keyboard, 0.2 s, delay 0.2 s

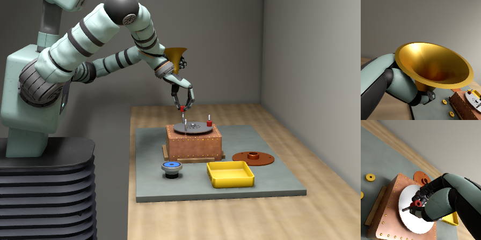R 4 363 1593, 1 100 0, 97 0 -26, 8, tips 13 29 104, 20 48 106, 5 50 105. L -23 285 1970, 9 31 -95, -100 0 -9, 28, tips 13 -18 104, 21 -58 105, 5 -59 105. Base. Camera 1363, 0 25 97, 100 1 0

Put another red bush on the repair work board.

R> d4 f8 w39 x8 L> x15
